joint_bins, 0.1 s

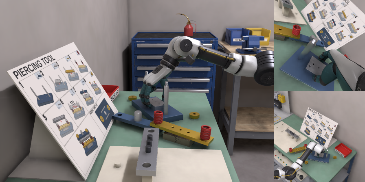R joints 49 48 59 48 -76 -22, 554 -613 900, -1 -1 -100, 100 -2 -1, 46, tips 15 16 124, 24 76 125, 7 77 126, -10 43 56, -22 42 51. Torso joints 284. Base. Camera 1011 234 1263, -39 -87 -31, -91 42 -2

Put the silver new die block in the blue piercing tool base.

128 128 128 128 128 128 83 126 110 134 129 137 131 129 137 132 128 128 128 128 128 128 128 128 128 128
